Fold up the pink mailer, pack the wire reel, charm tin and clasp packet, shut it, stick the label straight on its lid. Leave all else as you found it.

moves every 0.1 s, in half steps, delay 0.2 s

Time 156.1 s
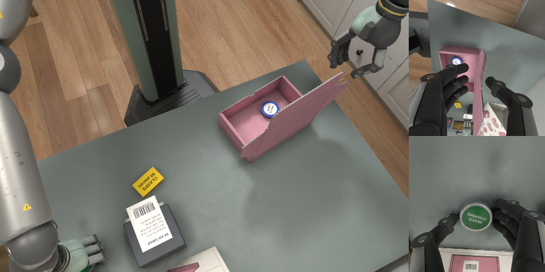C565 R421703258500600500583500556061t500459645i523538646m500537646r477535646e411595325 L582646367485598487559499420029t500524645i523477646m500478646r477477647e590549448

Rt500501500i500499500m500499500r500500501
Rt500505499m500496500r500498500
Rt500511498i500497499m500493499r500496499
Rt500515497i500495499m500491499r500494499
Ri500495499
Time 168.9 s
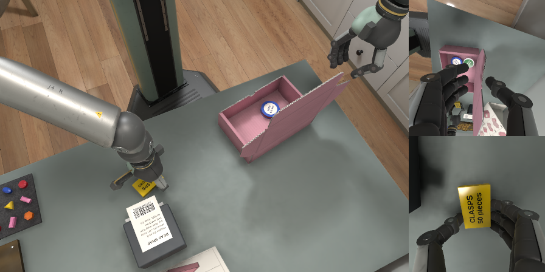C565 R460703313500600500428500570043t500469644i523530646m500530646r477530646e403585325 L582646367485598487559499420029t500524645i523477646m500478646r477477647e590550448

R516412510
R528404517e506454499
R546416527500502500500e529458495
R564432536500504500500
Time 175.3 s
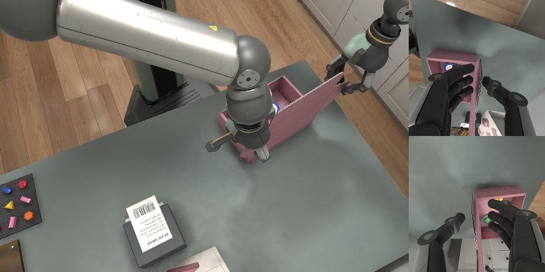C565 R524662322516598510450499586039t500470645i523527646m500527646r477527646e443564328 L583662364485598487562500422013t500517645i523487647m500487646r477488647e591561443

R495498518500552500500t500505500i500496500m500495500r500496500 L484498512500448500500i500505500m500505500r500501500
R496498520498552501500t500505500i500496500m500495500r500496500 L483498511500446500500t500501500i500504500m500505500
R499498521498552501500t500499500i500496500m500495500r500496500 L482498509500446500500t500492498i500502499m500502499r500505498e500504500
R501498520500554500500i500496500m500495500r500496500 L480498505500448500500t500480492i500507496m500506496r500513495
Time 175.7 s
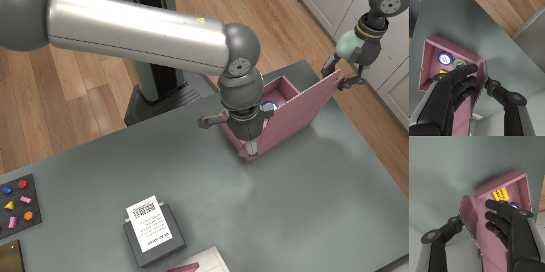C565 R522662326519598502492499600027t500476645i523522646m500520646r477521646e439568326 L580662367492598483590500457007t500518645i523494647m500493647r477490648e594564449

R502498519500554500500i500496500m500495500r500496500 L479498503500446500500t500470484i500512493m500511493r500519491
R502498519501552502500i500496500m500495500r500496500 L481498502501446502500t500470483i500512494m500511494r500522490
R504498518501552502500i500496500m500495500r500501500 L480498501503446501500t500474485m500514494r500522490
R508498516500552500500i500496500m500495500r500501500 L481498498502446499500m500514494r500521490
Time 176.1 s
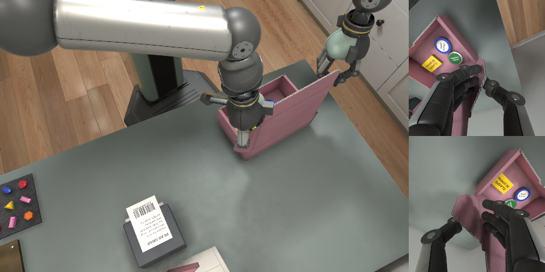C565 R523661329518598495528499596024t500474645i523518646m500515646r477518647e440569326 L577662368499598481600499491000t500512644i523500643m500496645r477491647e594564449

R510500515498554501500i500496500m500495500e536504509 L480498496500448500500i500510495r500519491
R510500515498554501500i500496500m500495500e543488515 L479498494500448500500r500517491e483492466
R513498514500554500500i500496500m500495500e544474518 L481498494500446500500e480494463
R512498512500554500500t500501500i500496500m500496500e546472522 L481498494500446500500e480502463
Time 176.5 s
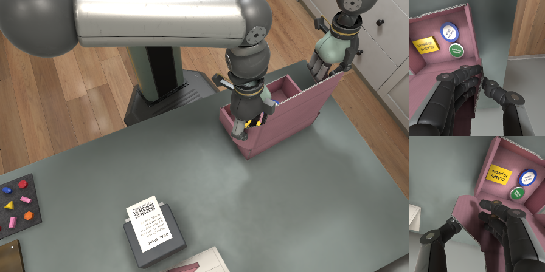C565 R525662333513598488567500574019t500472645i523513646m500509647r477518646e448569329 L573662367507598483594499535000t500512644i523499644m500497645r477495647e592565442

R516498510500554500500i500496500e549478523 L482498491502448499500e476502460
R517498507500554500500i500495500e551478527 L483498488502448499500e475504457
R516500506500554500500i500495500e551476531 L482498486500448500500e472496456
R514498506498550501500t500513496i500496498m500494498r500495499e545484529 L485498487499450498500i500512493r500515492e472490460
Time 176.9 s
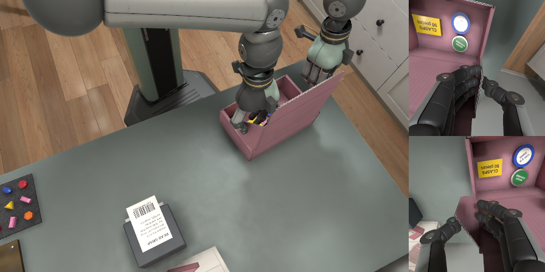C565 R528662335507598484591500542015t500472646i523508646m500504647r477517646e457564334 L570662365513598488572498569000t500512644i523499644m500497645r477495646e587565435

R509498505500530500500t500525490i500492495m500489494r500489496 L490498494499470498500e481494474
Rt500532485i500488493m500485492r500485494
R498498501500502500500t500524488i500491495 L498500501500498500500
R496498502t500519491i500492497r500491497
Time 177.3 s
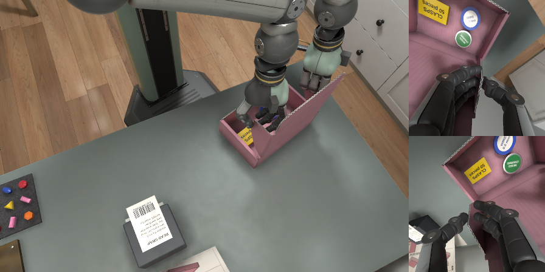C565 R531662336502598482599500514000t500485641i523501643m500498644r477510644e463561337 L568662363517598492550498587000t500512644i523499644m500497645r477494646e584563430

Rt500491505i500509506m500503502r500509505
Rt500494505r500507506
Rt500496504r500504505 L498498501
Rt500500502
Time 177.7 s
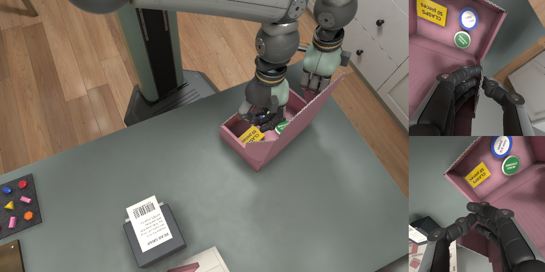C565 R530662336502598482599501514000t500490641i523495641m500502646r477503642e463561337 L568662363517598492550498587000t500512644i523499644m500497645r477494646e584563430

R499498498t500503501r500496500 L500498500498500501500
Rt500504501r500496500
Rt500504500 L499498503
Rt500505500
